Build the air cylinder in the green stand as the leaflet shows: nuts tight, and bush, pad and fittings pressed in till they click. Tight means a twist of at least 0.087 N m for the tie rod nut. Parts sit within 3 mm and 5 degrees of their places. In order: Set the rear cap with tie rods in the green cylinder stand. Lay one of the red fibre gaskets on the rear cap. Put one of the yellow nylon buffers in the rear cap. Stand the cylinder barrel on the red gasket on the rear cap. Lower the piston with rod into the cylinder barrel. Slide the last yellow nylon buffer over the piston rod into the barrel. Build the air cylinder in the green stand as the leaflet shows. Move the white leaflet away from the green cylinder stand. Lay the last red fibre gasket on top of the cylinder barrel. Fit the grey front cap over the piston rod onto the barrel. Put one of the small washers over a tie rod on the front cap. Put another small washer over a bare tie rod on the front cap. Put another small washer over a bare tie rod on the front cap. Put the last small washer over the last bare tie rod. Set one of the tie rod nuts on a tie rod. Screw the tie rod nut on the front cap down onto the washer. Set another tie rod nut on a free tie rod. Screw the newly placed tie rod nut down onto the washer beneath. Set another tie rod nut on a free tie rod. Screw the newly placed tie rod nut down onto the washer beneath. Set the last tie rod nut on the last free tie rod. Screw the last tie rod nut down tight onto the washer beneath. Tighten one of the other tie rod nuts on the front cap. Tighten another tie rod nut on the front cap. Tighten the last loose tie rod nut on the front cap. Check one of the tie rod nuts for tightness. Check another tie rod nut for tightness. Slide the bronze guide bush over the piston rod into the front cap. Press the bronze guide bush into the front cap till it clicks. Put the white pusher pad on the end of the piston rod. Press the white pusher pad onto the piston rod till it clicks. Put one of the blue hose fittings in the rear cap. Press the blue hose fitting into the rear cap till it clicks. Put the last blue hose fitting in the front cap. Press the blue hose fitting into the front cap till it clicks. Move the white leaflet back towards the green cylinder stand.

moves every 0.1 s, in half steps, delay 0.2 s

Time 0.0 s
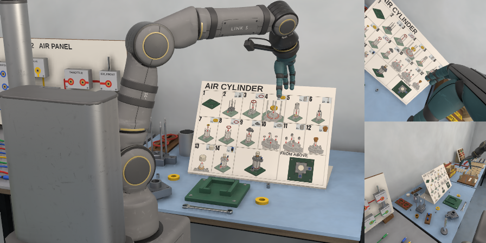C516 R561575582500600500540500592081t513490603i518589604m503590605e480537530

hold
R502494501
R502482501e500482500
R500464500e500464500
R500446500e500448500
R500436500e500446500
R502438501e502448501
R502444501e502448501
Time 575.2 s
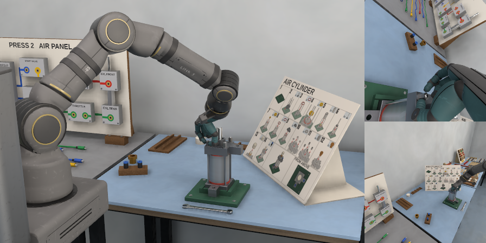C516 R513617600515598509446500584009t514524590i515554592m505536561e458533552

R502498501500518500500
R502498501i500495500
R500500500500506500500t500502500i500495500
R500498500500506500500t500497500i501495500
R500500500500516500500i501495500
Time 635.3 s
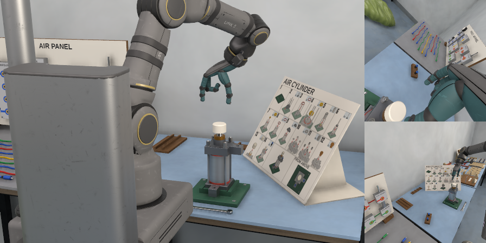C516 R517585604500600500414500552041t512504604i513577606m505537563e487519541

R392540565506504496500t500508500i500489500
R393546563506504496500t500499500i500498500m500500499
R395550562506504496500t501507499i501492499m500500498
R397554562506504496500t500502500i500497500m500499500e476506527
R398558561508504497500t500504499i500494499
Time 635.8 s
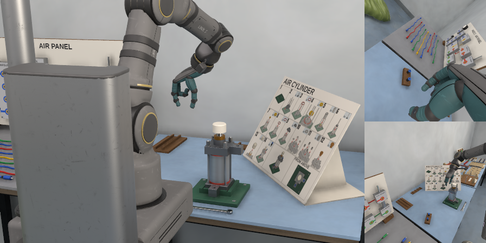C516 R495592617503600504416500554021t512516605i513563606m505537563e480517541

R400562560t501511497i501488497m500500498
R401566558506502496500t499500500i499500500m500501500
R404568557506502496500t500498501
R406574556506504496500
R412580554505504498500m500500501
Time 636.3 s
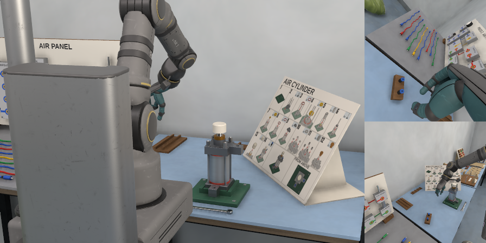C516 R473605630506599508417500556008t513524603i514553604m505537561e476520548

R420588549505504498500t500499500
R429596544505502498500i500501500
R447592532505502498500
R467580521
R486554512e501532529
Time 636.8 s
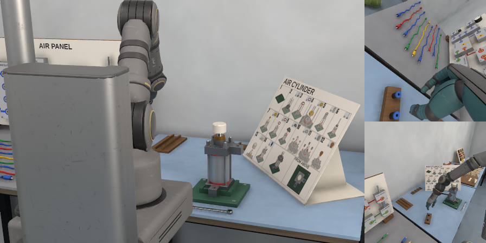C516 R455620640508599511418501558016t513519605i513559605m505537562e472528561

R497528503
hold
hold
hold
hold
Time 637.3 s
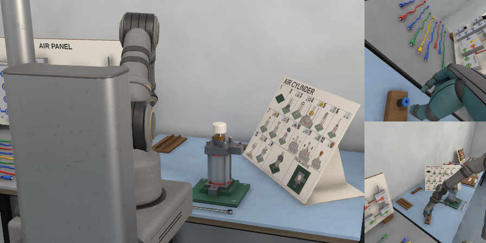C516 R449634644509599513419500558017t513519605i513560605m505537562e472534567

R502502501
R502518501
R502536501
R503548499
R503548499
R503540499
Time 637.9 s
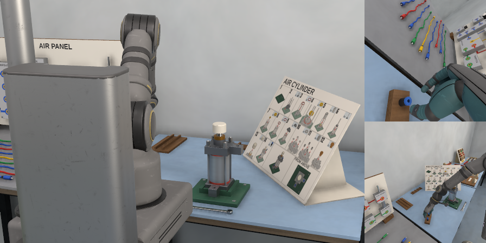C516 R449636644509599513419500558017t513519605i513560605m505537562e473536568

R500530500
R500518500
hold
hold
hold
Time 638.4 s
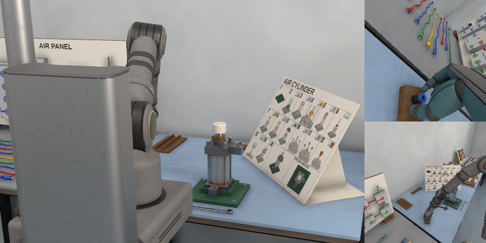C516 R449645644509599513419500558017t513519605i513560605m505537562e476541572

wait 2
Rt500505500i500495500
hold
Rt500505500
Rt500505500i500495500
Rt500504500i500495500
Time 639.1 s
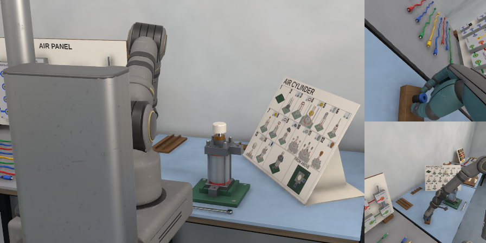C516 R449645644509599513419500558011t513523605i513556605m505537562e476541572

Rt500504500
Rt500505500i501495500
Rt500502499i501497499
Rt500506498i501493498m500500498
Rt501510496i502490496m500500497
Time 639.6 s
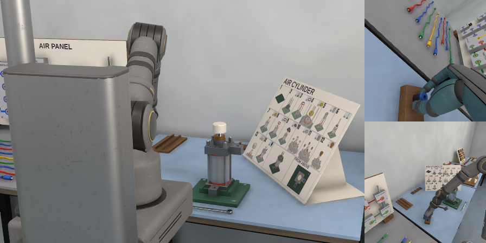C516 R449645644509599513419500558005t513527605i513551606m505537562e476541572

Rt501511496
Rt501511497i501490497m500500497
Rm500500497
hold
Ri502489496m500500497
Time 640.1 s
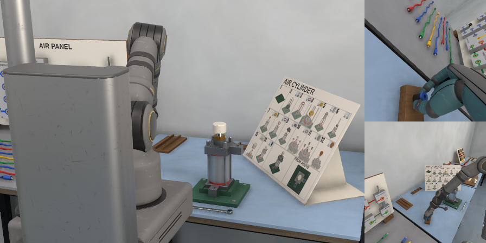C516 R449645644509599513419500558003t513528604i513550605m505537559e476541572

hold
R503490499
R503476499m500500498
R503452499
R500428500
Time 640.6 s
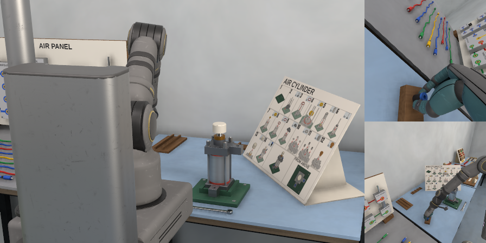C516 R450644644509599513419500558004t513527604i514550605m505537556e476541572

R500402500i501490497m500501498
R500378500
R503362499
R507356494
R528366475499498502500
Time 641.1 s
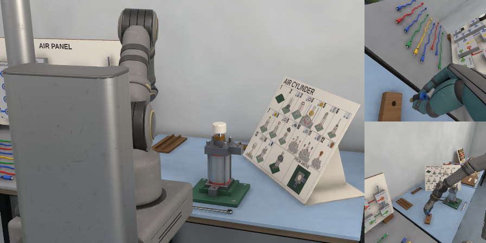C516 R449629644509599513419500558004t513528604i513550605m505538553e472532565

R564388443500492500500
R599420412500488500500
R618446392500486500500
R626468384497486501500
R629482383497484501500
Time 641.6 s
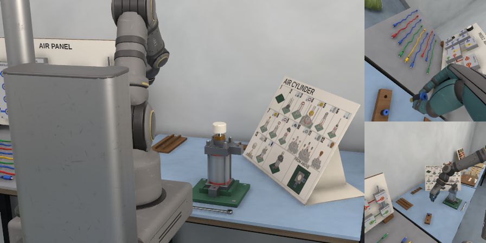C516 R458602637509599514417500556004t513528604i513550605m505538553e471520549

R631494382498484499500t502511496
R631502382500484500500
R630512380498484499500
R629520381498484499500
R625536386498484499500
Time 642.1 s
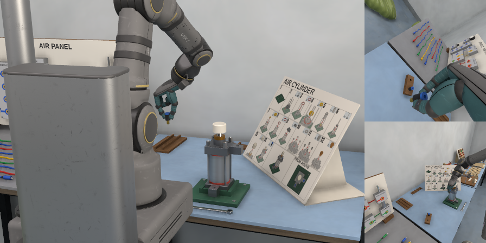C516 R488598609507599515411499545004t513528604i513550606m505538553e475514534

R620556393498486499500e541514526
R596582413498490499500
R560606445498494499500
R525618476500496500500
R507620494
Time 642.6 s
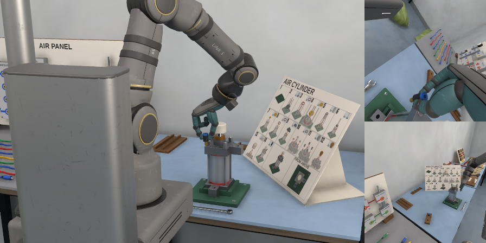C516 R512608587505599515407500536004t513528604i513550606m505538553e482516535

R502602505
R506580516
R511556524
R512546529
R509534524
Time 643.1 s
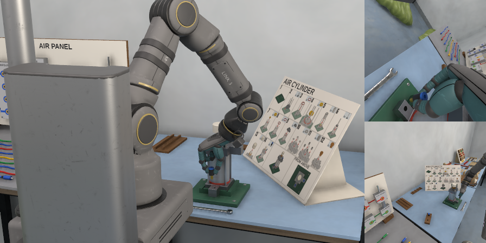C516 R514629586505599515406499535004t513528604i513550606m505538553e493524547

R504520515
hold
hold
hold
hold
R502506501501500503500
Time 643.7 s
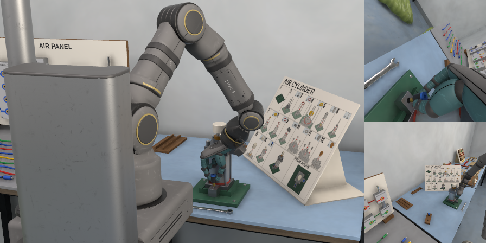C516 R516636590505599515406500535004t513528604i513550606m505538553e497529552

R502512501501500507500
R502516501
R502514501
R500514500
R500512500
R500510500
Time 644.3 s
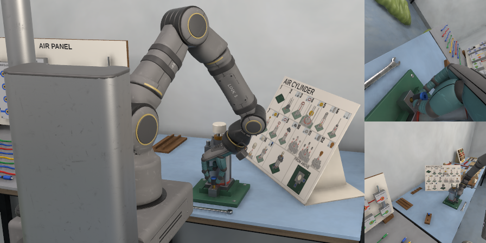C516 R516639590502599515406497535004t513528604i513550606m505538553e499531553

hold
hold
hold
Rt501507498i501492497
Rt500503499i500497499
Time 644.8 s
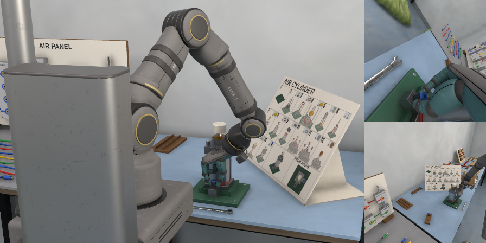C516 R516640590502599516406497535004t513528604i513550606m505538553e500532554

Rt500499500i500501500
Rt500499500i500501500
Rt500498500i500502500
Rt500498500i500502500
Rt500494500i499507500m500500501
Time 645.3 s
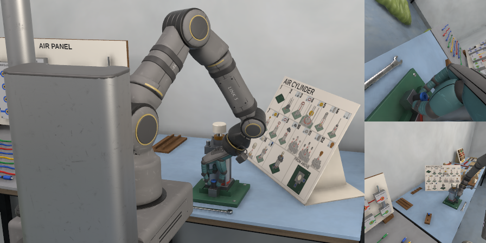C516 R516640590502599516406497535007t513526604i513552606m505538553e500532554

Rt500495500i500506500m500501503
Rt500497500i500504500m500499504
Rm500498507
Rm500499504
Rm500501503
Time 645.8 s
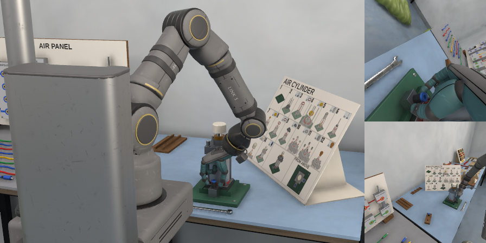C516 R516640590502599516406497535015t513521604i513558606m505538555e500532554

Rm500500502
Rm500500502
hold
Rm500500502
R500498500
R500488500501500498500
R498476499500500496500
R498468499
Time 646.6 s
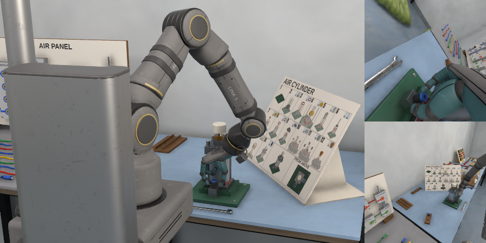C516 R516640590502599516406497535014t513521604i513558606m505537562e500532554

R498470499498500495500
R500480500
hold
hold
hold
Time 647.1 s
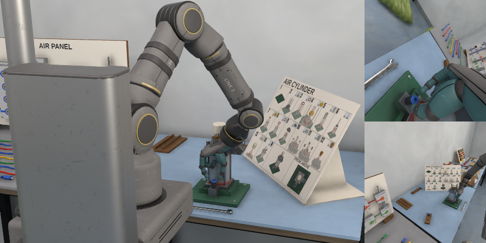C516 R516635590506599515406500535014t513521604i513558606m505537562e496528551

Rt500502501i500496500
Rt500504500i500494500
Rt500505500i500494500
Rt499505500i500494500
Rt500504500i501494500
Rt500504500i501494500
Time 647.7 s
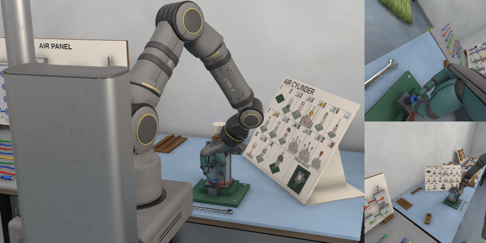C516 R516635590506599515406500535008t513525604i513553606m505537562e496528551

Rt500505500i501493500
Rt500505500i501494499
Rt500505500i500495499
Rt500505500
Rt500505500
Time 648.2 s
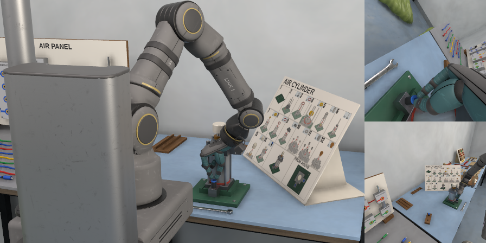C516 R516635590506599515406500535000t513531605i514544606m505537562e496528551

Rt500504499i501496499m500500499
Rt501508497i502491497m500500497
Rt500505498i501494498
Rm500500497
Rm500500497
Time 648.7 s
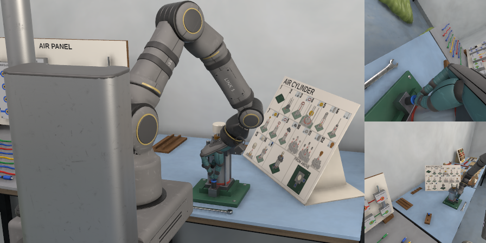C516 R516635590506599515406500535000t513534605i514543605m505537561e496528551

hold
R500506500
R500514500t501504498
R500520500
R502522501
R503526499t501508497i502492497m500500499
R504532500m500500498e508518517
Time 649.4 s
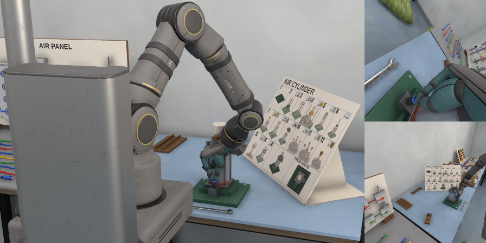C516 R515636590505599515406500535000t512533605i514543605m505537557e497529551

Rt501509498i501492497
Rm500500498
hold
hold
hold
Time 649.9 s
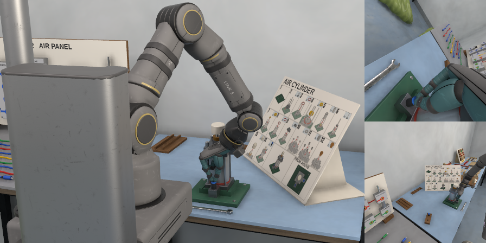C516 R515637590505599516406499535000t512532605i514541605m505537556e497529552

R507518505
R507508505
R507494505
R506480502
R503470499t501509497
R501464498
R500474500
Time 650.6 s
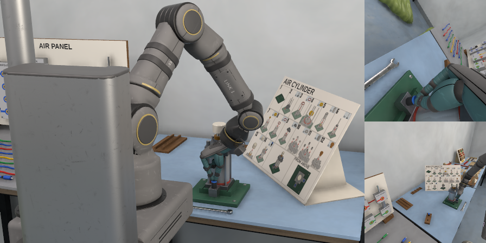C516 R516636590506599515406500535000t512534605i514542605m505537555e496529552

R500486500
hold
hold
hold
R502468501t501505499i501496499
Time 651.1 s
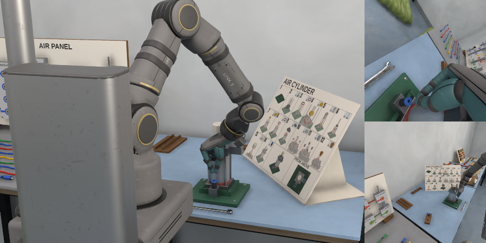C516 R516631590506599515406500535000t512534605i514542605m505537555e494526549

R502434501t501504499m500500501
R502392501t501504498
R500372500t501504498m500500502
R500360500
R496358505499502502500i501497499
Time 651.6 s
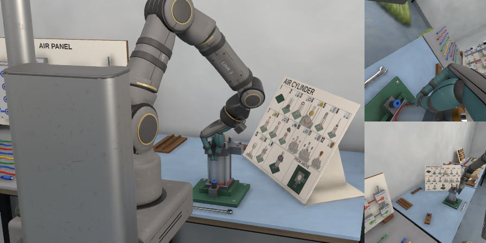C516 R516622590506599515406500535000t512534605i515542605m505537555e491522545

R479366524497506503500m500500501
R455378548492514503500
R423406582489520506500
R400436605485528509500
R387464621484532511500
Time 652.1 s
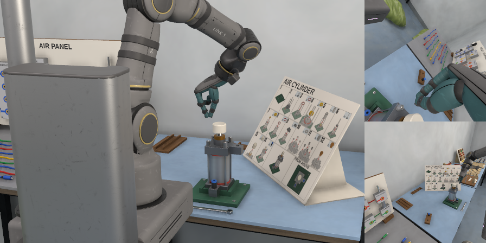C516 R511590595506599512408500540000t512534604i515542605m505537557e481515533

R381480625482534512500t501504499
R380494627484534513500
R380504627486534513500
R381518625487534514500
R384530622487534514500e479536580
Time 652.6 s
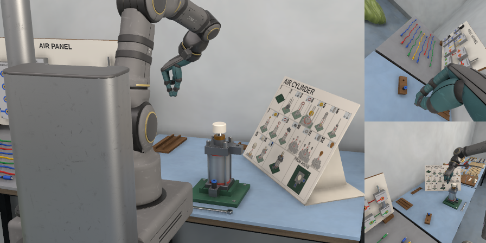C516 R486583620500600499420501560000t512534604i515542605m505537557e476515538

R394556611487530514500
R411582595491526511500t500503499
R445608561494518508500
R477622529i500497499
R497628507
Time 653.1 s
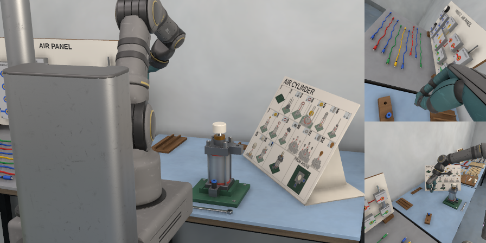C516 R463593643489599490435501576000t512534604i515542605m505537557e473523555

R503630499
R503628499
R503624499
R503606499
R503582499
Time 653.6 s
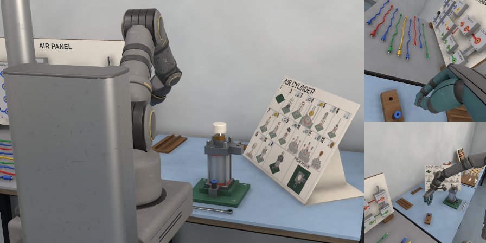C516 R461620645488599490437500578000t512534604i515543605m505537557e474532565

R503548499
hold
hold
hold
hold
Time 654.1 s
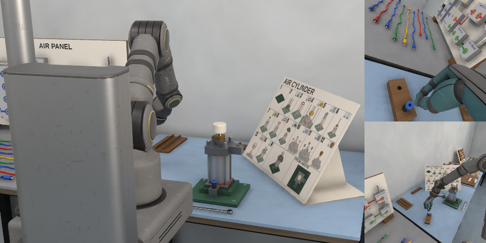C516 R461634645488599490437500578000t512534604i515543605m505537557e477539570

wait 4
Rt500501499i500499500
Rt500494500i499507501m500500502
Rt500486500i498516501m500500504
Rt500485500i498518500m500500505
hold
Ri499507499
hold
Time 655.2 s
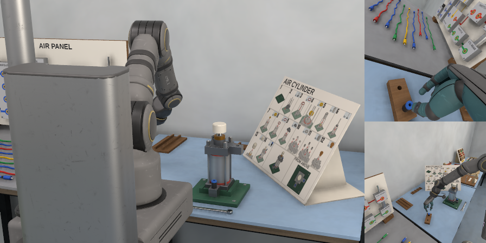C516 R461634645488599490437500578013t512521604i513556606m505537561e477539570

Rt501500500
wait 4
R501508498e494504504
R501526498
R501542498
R500550500
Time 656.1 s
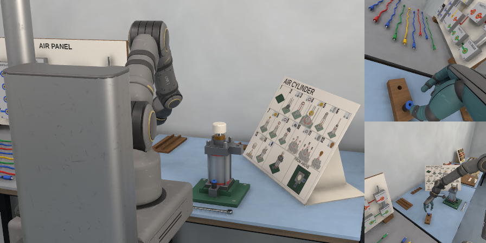C516 R461634645488599490437500578018t513518604i513561606m505537562e477539571

R500544500
R501536498
R501524498
hold
hold
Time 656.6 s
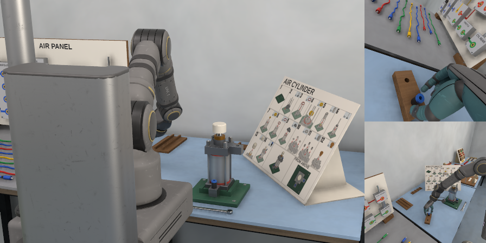C516 R461644645488599490437500578018t513518604i513561606m505537562e478545574

hold
Rt500502501i500496500
Rt500504501i500494500
Rt500504500i500494500
Rt500506500i500494500
Rt500506500i500494500
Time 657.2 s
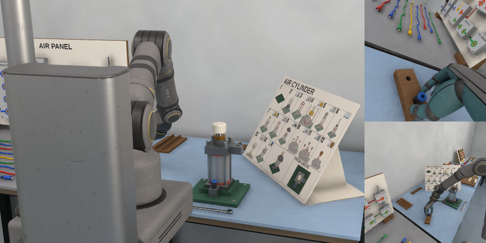C516 R461645645488599490437500578014t513520605i513557606m505537562e479546574

Ri501494500
Rt500505500i501493500
Rt500502499i500497499
Rt500506498i501493497m500500499
Rt501510497i502489496m500500497
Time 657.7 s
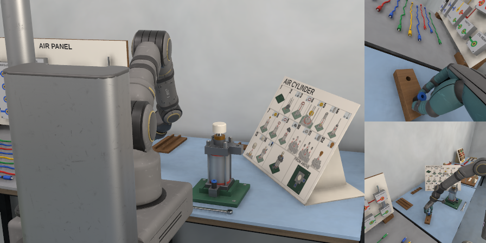C516 R461645645488599490437500578005t513526605i513550607m505537562e479546574

Rt501513496i502488496
Rm500500497
Rm500500497
hold
hold
